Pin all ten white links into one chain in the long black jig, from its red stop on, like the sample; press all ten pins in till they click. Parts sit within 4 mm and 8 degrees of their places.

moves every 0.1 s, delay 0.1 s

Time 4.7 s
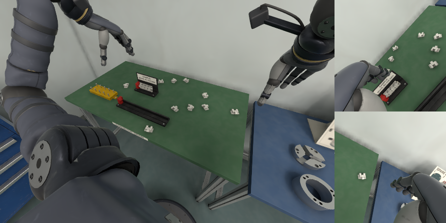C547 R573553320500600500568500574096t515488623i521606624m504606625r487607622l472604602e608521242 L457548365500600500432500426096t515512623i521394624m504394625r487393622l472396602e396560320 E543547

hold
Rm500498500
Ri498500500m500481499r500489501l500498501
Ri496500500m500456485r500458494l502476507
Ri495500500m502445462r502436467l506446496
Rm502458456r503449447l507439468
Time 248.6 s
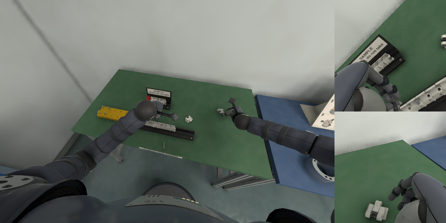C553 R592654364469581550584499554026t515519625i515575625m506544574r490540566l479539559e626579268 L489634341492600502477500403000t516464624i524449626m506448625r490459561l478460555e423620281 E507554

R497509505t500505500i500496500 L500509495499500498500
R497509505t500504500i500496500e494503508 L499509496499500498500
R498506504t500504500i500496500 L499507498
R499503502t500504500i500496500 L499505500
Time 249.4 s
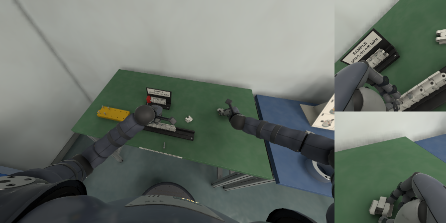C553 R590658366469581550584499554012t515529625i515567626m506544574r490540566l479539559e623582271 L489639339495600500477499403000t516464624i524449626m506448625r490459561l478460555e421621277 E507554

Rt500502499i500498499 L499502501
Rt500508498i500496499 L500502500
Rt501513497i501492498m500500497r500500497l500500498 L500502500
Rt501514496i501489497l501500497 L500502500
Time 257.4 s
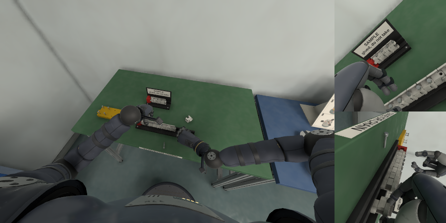C553 R525650329509548587401496512010t515530625i515566625m507544566r490542559l478541553e614584282 L474638341496600503477502403026t515474625i524433625m506432626r490459566l479461560e410618273 E507554

R500500500 L448503525
L448503524
L448502524
L448502524
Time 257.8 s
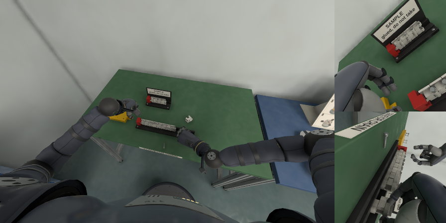C553 R525650329509548587401496512010t515530625i515566625m507544566r490542559l478541553e614584282 L451640351496600503477502403026t515474625i524433625m506433625r490459566l479461560e395610269 E507554

L447503524
L447503524
L448503525
L449503524
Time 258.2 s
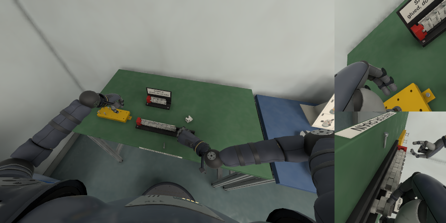C553 R525650329509548587401496512010t515530625i515566625m507544566r490542559l478541553e614584283 L429641362496600502477501403026t515474625i524433625m506433625r490459566l479461560e386601268 E507554

L453504522
L460506519
L474509512
L487512505
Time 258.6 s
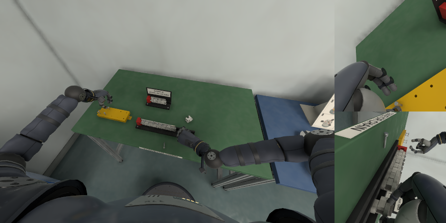C553 R525650329509548587401496512010t515530625i515566625m507544566r490542559l478541553e614584282 L410643371496600502477502403026t515474625i524433625m506433625r490459566l479461560e382596270 E507554

L496508501
L500503500
hold
hold
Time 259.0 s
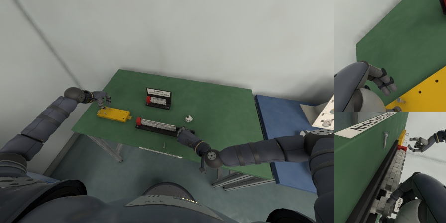C553 R525650329509548587401496512010t515530625i515566625m507544566r490542559l478541553e614584283 L408646371496600503477502403026t515474625i524433625m506433625r490459566l479461560e383596270 E507554

Rt501504499i501496499 L501504500t500496500i500503500m500504500
R500500499t500501500i500498500 L501509500t500495500i500504500m500505500
Rt500499500i500501500 L500512500500501500500t500495500m500505500
R500500499499499500500t500498500i500502500 L500511500t500495500i500504500m500505500
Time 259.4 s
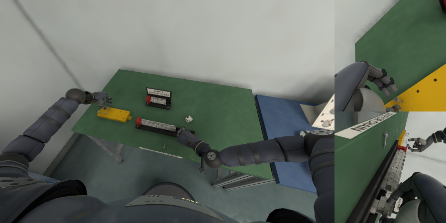C553 R525650329509548587401496512011t515530625i515566626m507544566r490542559l478541553e614584282 L408648371496600503477502403019t515470625i524436625m506437625r490459566l479461560e383597270 E507554

R500499499496494499500t500497500i500503500 L500508500t500495500i500504500m500505500
R500500499493488498500t500496500i500504500 L500505500t500495500i500504500m500505500
R500503498492485498500t500491500i500508500m500500502r500499503l500500502 Lt500495500i500504500m500505500
R501506497491485498500i500506500m500499505r500499505 Lt500495500i500504500m500505500
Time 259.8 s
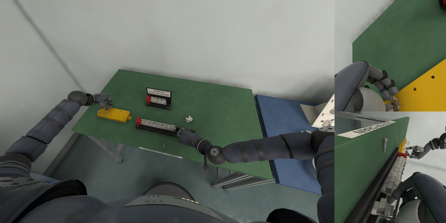C553 R525650328499553585400499500017t515526625i515571626m507544566r490542559l478541553e616580283 L408652371496600503476502403008t515464625i524440625m506442625r490459566l479461560e384598270 E507554

R501508498490485498500m500500506l501498503e504483504 Lt500495500i500504500m500505500
R501508499491486498500i500501500m500499505r500499503l501498503e501486505 Lt500495500i500504500m500505500
R496505501494491499500i500499500m500500503l501499503 Lt500498499i500502500m500501499
R491502503t501499500r500500502 Lt500493497i499502499m500502498r500500499l500500499
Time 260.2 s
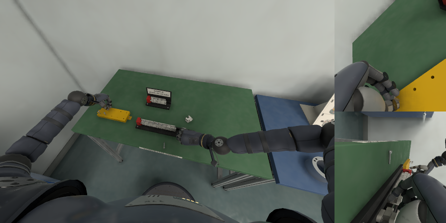C553 R524654327484564575402500480024t515520625i515576626m507544573r490540565l479539557e617573284 L408651372496600503476502403001t515461625i524444626m507447626r490459566l479461560e384598270 E507554

R488500504i500498500l500500502 Lt501492497m500502498r500500497l501500497
R487500504 L500500500i499503499m500503499
R487500504m500500501 L500496500t500495499r500500497
R488499503 L500491500r499500497l500499498
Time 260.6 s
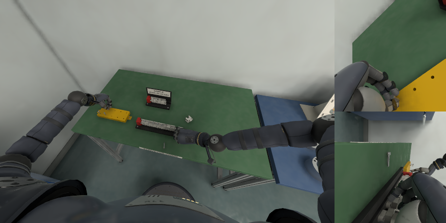C553 R519654328484565574402500479024t516520625i515574626m507544574r490541566l479539559e614573288 L408652371496600503476502403000t515460624i524443626m507447625r491459563l479461557e384598270 E507554

R491500503 L500486500
R494500502t498499500 L500483500r500499499
R495500502t498499499 L500478500
L501476500
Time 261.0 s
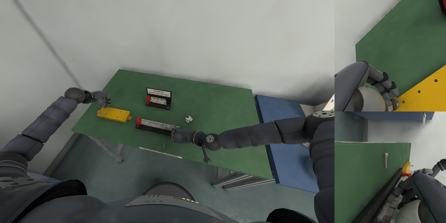C553 R515654329484565574402500479024t516520625i515574626m507544574r490541566l479539559e610573291 L408645371496600503476502403000t515460625i524443626m507447625r490459561l479460555e383596270 E507554

R503500500 L500484500
R509498497t497499500
R512491493
R511486491e510485496
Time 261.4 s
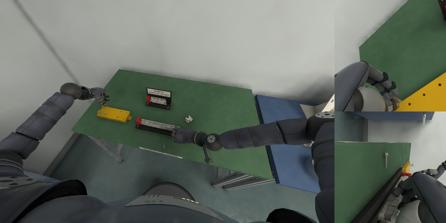C553 R517653328484565574402500479024t514520624i515574626m507544574r490541566l479539559e611573290 L408640371496600503476502403000t515460625i524443626m507447625r490459561l479460555e382594270 E507554

R507490494t500500501e507488498
R502496498t501500501
Rt502501500
hold
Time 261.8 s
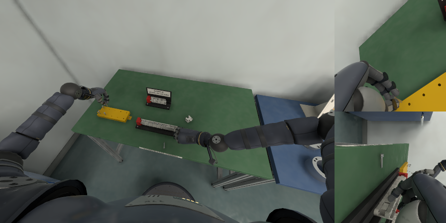C553 R520649327484565574402500479025t514519625i515574626m507544574r490541566l479539559e614569289 L408640371496600503476502403000t515460625i524443626m507447625r490459561l479460555e381594270 E507554

R501498499t501497500i500503500
R504490497501500499500t500497500
R507481496503501498500
R508474496509502493500e504478502
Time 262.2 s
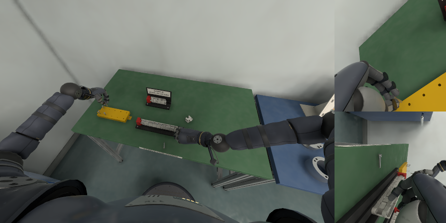C553 R521647326484564575402501479028t515517624i515577626m507544574r490541566l479539559e615567289 L408640371496600503476502403000t515460625i524443626m507447625r490459561l479460555e381594270 E507554

R508473496515503488500e499484504
R506480498518505483500e494499506
R503489500518505480500e489515507
R500494502517505478500e484526508
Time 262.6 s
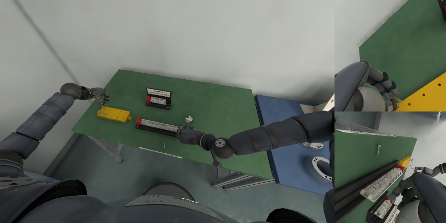C553 R524637325500548588404524487029t515517624i515577626m507544574r490541566l479539559e615562290 L408640371496600503476502403000t515460625i524443626m507447625r490459561l479460555e381594270 E507554

R500497504516506476500e477526513
R499499504514506475500
R498499504512505474500
R498499504509505473500
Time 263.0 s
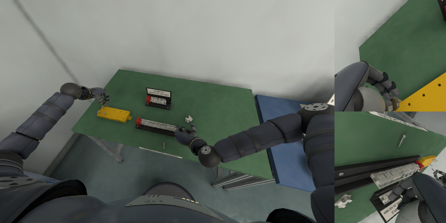C553 R525634327519524595418557502029t515517624i515577626m507544574r490541566l479539559e605571296 L408640371496600503476502403000t515460625i524443626m507447625r490459561l479460555e381594270 E507554

R499500505507506472500
R499500506505506472500
R499499507502506472500
R499499507498506473500e470512506
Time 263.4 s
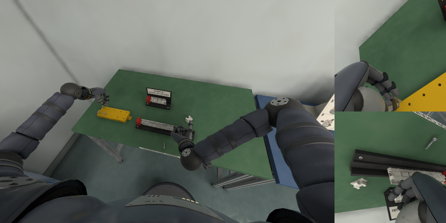C553 R525633329532504595449585514029t515517624i515577626m507544574r490541566l479539559e588574304 L408640371496600503476502403000t515460625i524443626m507447625r490459561l479460555e381594270 E507554

R500499506495506473500e479520499
R501500506492505473500e479515500
R501499506490504474500
R500498507487504475500
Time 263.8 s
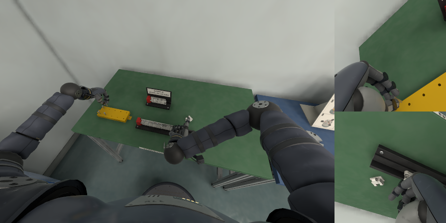C553 R526633332540497592488599508029t515517624i515577626m507544574r490541566l479539559e577580306 L408640371496600503476502403000t515460625i524443626m507447625r490459561l479460555e381594270 E507554

R499498507484503477500e476490508
R500498508481503479500e479486508
R501497508480502481500e483490505
R501497508478501483500e487491504
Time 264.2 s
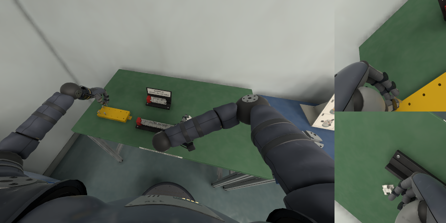C553 R526632335544506590521596483029t515517624i515577626m507544574r490541566l479539559e568576309 L409640371496600503476502403000t515460625i524443626m507447625r490459561l479460555e382594270 E507554

R501498508476501485500e489493503
R501498508474500487500e490491503
R501497509474499489500e490487504
R501498509473498491500e492490503
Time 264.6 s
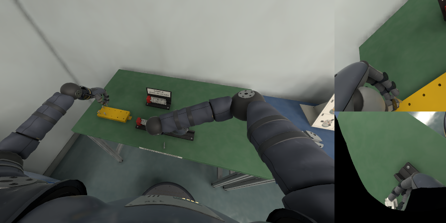C553 R527633338547528583541577451029t515517624i515577626m507544574r490541566l479539559e563573311 L408640371496600503476502403000t515460625i524443626m507447625r490459561l479460555e382594270 E507554

R501499510472498493500e497504499
R501500511472497496500e498508498
R502502511472496498500e497507498
R502504512472495500500e494504499
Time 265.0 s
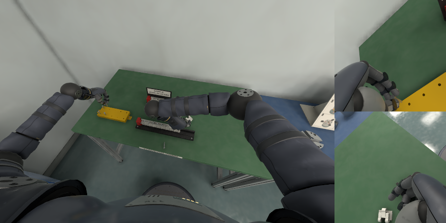C553 R527633342548556568549547427029t515517624i515577626m507544574r490541566l479539559e560572311 L408640371496600503476502403000t515460625i524443626m507447625r490459561l479460555e381594270 E507554

R502507514472495501500
R503514517473495503500
R504522520474495504500
R506529518478495504500
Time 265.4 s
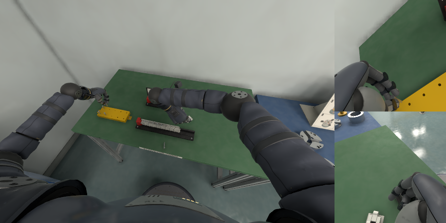C553 R528639348542580543553516417029t515517624i515577626m507544574r490541566l479539559e556573310 L408640371496600503476502403000t515460625i524443626m507447625r490459561l479460555e382594270 E507554

R506531514483496504500
R505527509489497504500
R503519505494498503500
R502510501e494509496
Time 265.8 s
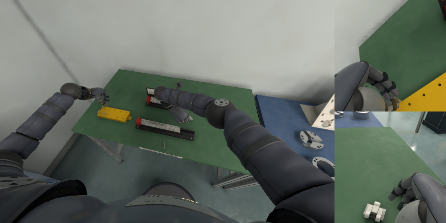C553 R530651352536590524557500418029t515517624i515577626m507544574r490541566l479539559e545579307 L408640371496600503476502403000t515460625i524443626m507447625r490459561l479460555e382594270 E507554

R501503500500499500500
hold
hold
R502504501500500500500t500505500i500495500
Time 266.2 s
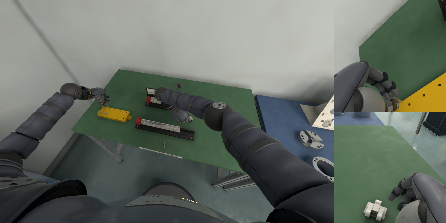C553 R530653352535591524558499418029t515517624i515577626m507544574r490541566l479539559e543581306 L408640371496600503476502403000t515460625i524443626m507447625r490459561l479460555e381594270 E507554

R504508503t500506500i500494500
R504511503i500494500
R504511502t500504500i500494500
R503508502t500504500i500494500
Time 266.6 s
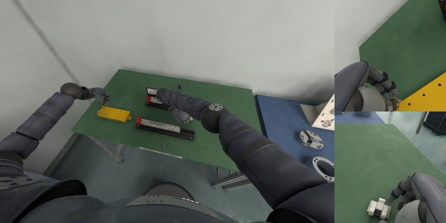C553 R531656353535591524558499418020t515522624i515571626m507544574r490541566l479539559e541582305 L408640371496600503476502403000t515460625i524443626m507447625r490459561l479460555e381594270 E507554

R502505502t500504500i500494500
Rt500504500i500493500
Rt500504500i501493500
Rt500504500i501493500
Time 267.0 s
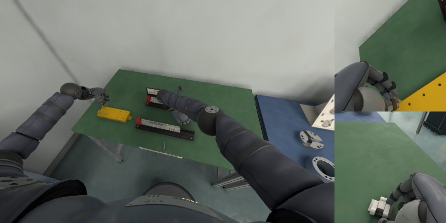C553 R532658354535591524558499418013t515526625i515564626m507544574r490541566l479539559e538584304 L408640371496600503476502403000t515460625i524443626m507447625r490459561l479460555e382594270 E507554

Rt500502500i500496499
Rt500507498i500493497m500500499r500500499l500500499
Rt501512497i502489496m500500497r500500497l501500497
Ri502490497
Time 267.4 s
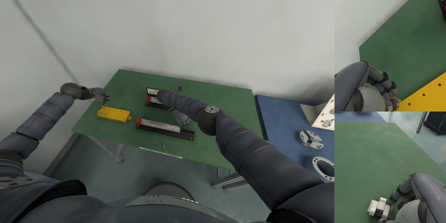C553 R532658354535591524558499418012t515526625i515562626m507544574r490541566l479539559e538584304 L408640371496600503476502403000t515460625i524443626m507447625r490459561l479460555e381594270 E507554

Rt500507498i501493498m500500497r500500497
R501496499t500506499i500494499m500500497r500500497l500500498
R501491499m500500497l500500498
R501484500m500500497r499500497l500501498
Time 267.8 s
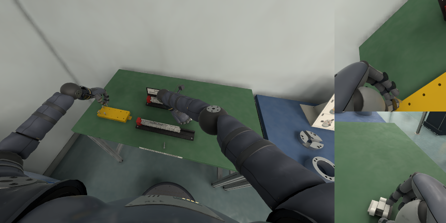C553 R532657354535591524558499418012t515526624i515562626m507544570r491541562l479539556e539584304 L409640371496600503476502403000t515460625i524443626m507447625r490459561l479460555e382594270 E507554

R500479501i501494498m500500497r499501498
R500485500
R500494500
hold
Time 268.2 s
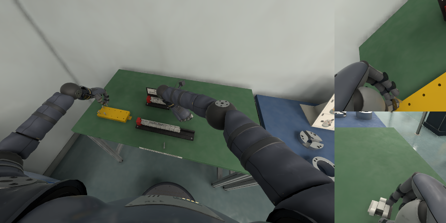C553 R532651354535591524558499418012t515526625i515562626m507544567r490541560l479540554e545580307 L408640371496600503476502403000t515460625i524443626m507447625r490459561l479460555e381594270 E507554

hold
R500489499502501499500
R499479499506502498500 L501499499t501495499m499501500
R498475502514504496500 L504495498
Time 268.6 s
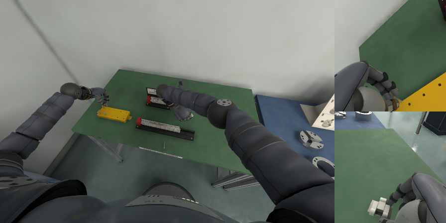C553 R532647354536590526557501418012t515526625i515562626m507544567r490541560l479540554e546579307 L409640371496600503476502403000t515460625i524443626m507447625r490459561l479460555e382594270 E507554

R495477505522507495500 L507492497
R493482507527508496500 L512491496
R493488507528508498500 L516492494
R494492507528508500500t501506498 L523493492
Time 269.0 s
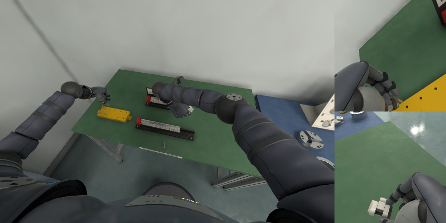C553 R530638357545575549550525417012t515526625i515562626m507544567r490541560l479540554e552575310 L412637370496600503476502403000t515460625i524443626m506447626r490459561l479460555e381593270 E507554

R494493507529508502500 L529495489500500499500
R495494504529508504500 L532496488
R495496501528508507500e514508498 L532497488
R496497500528508509500e516506498 L532497489
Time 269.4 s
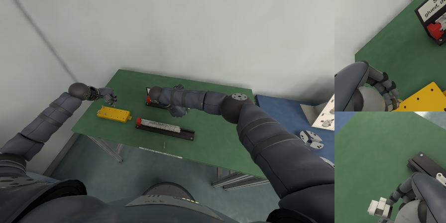C553 R528634360550551571538560430012t515526624i515562626m507544567r490541560l479540554e556576310 L424635365497600503476502403000t515460625i524443626m506447626r490459561l479460555e383596270 E507554

R497498499527508511500e516503499 L533498489
R497498497526507513500 L533498488499500499500
R498499495525507515500 L533499487
R498500493524507516500 L533499488
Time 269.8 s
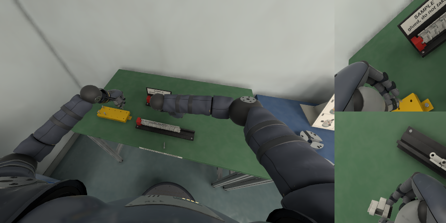C553 R526633360551529581518588457012t515526624i515562626m507544567r490541560l479540554e563578309 L438634360498600502477502403000t515460625i524443626m506447626r490459561l479460555e387600271 E507554

R498501492523506518500 L533499488
R499501491522505519500t500507499i501493498 L533499488
R500501490521505521500t500508499i501492498m500500499r500501498l500501499e524516488 L533499488
R500501488520505522500t500510498i501491497m500501498l500501498e525519485 L533499488500500499500
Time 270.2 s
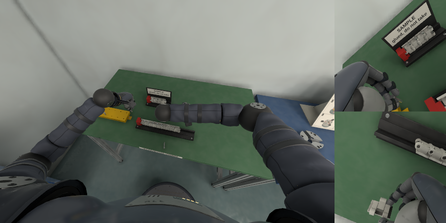C553 R526632357553515583490599488012t515526624i515562626m507544567r490541560l479540554e572582306 L453634355498600502476502403000t515460625i524443626m506447626r490459561l479460555e393605274 E507554

R500501487519504523500t501511498i502490497m500500497r500501498 L532500488
R500501486517503524500t501512497i502488496m500501498r500501498l500501498 L532500488
R500501484515503525500m500500498r500501498 L533499488
R501501482514502526500 L533499488
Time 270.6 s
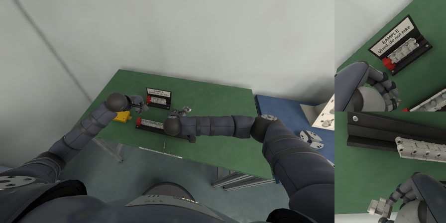C553 R525633351553512584456588515011t516527624i516562626m507545564r490543557l478542552e583590299 L467633350499600503477502403000t515460625i524443626m506447626r490459561l479460555e401611276 E507554

R503502480513501527500 L533500488
R504502477512500528500 L533499488500500499500e522509508
R504502474511499528500 L532499488e522508507
R504504471509497528500 L531499488e524508506
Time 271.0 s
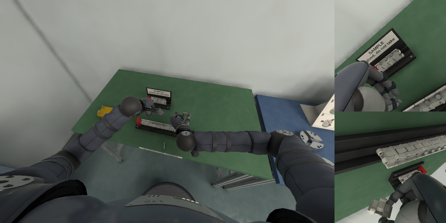C553 R526633342549518586425559530011t516527624i515562625m507545563r490543556l478542551e595596289 L481633345499600503477502403000t515460625i524443626m506447626r490459561l479460555e411615280 E507554

R505505469507496528500 L531499489e525508506
R507507468505495528500 L529499490e523507505
R507510470504494527500 L526500490e521506504
R507517477503494524500 L521500492e517505503
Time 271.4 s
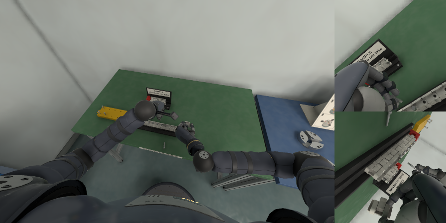C553 R528636329534528590406520529011t516527624i515562625m507545563r490543556l478542551e610600272 L493633341499600503477502403000t515460625i524443626m506447626r490459561l479460555e421619282 E507554

R506523485502495519500 L517500494t500496498e514504502
R504524495501496512500 L513501496500500499500e510502501
R502520502500498506500t500508498i501492498 L509501497
R501511503t500505499i501495499m500500501 L505501498
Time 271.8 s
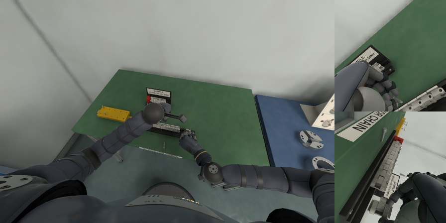C553 R529646324520532593403496523011t516527624i515562625m507545563r490543556l478542551e617601260 L500633338500600503477503403000t515460624i524443626m506447626r490459561l479460555e427620283 E507554

Rm500500502r500499501l501499501
R500500500m500500503r500499502l501499502
hold
R500500501501499500500 L499501500501500500500
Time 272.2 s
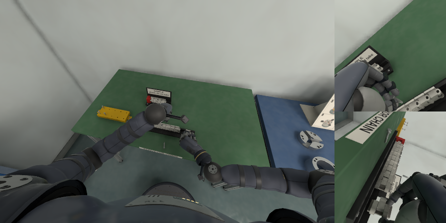C553 R530647324520532592403495523012t515527624i516563626m507544565r490542558l479541552e617601259 L501633338500600503477503403000t515460624i524443626m506447626r490459561l479460555e429621283 E507554

R501500503504496499500 L499504497
R503501505506493497500 L498507494502500500500
R503502506 L498509494503500500500
R502502506502498499500 L498509495503500500500
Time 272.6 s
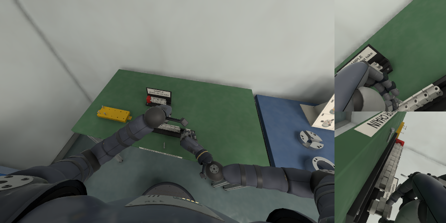C553 R530647326514527595401496516012t515527624i516563626m507545566r490542558l479541553e618600259 L501635336500600505477505403000t515460624i524443626m506447626r490459561l479460555e427621281 E507554

R500502504e500498504 L498508497502500500500
R500503502 L498506499
R500504500499500500500 L498505500
R501505499497500501500 L499504501
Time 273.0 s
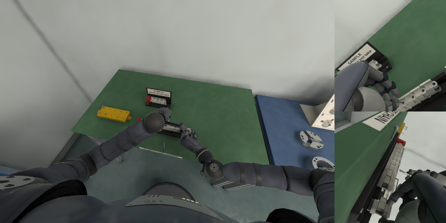C553 R531649327514526596401496515012t515527624i516563626m507545566r490542558l479541553e618600260 L500639335500600507477507403000t515460624i524443626m506447626r490459561l479460555e425622278 E507554

R501504500496500501500 L499503501
R500502501495500501500 L499502501
L499502501
R500501500 L500502501
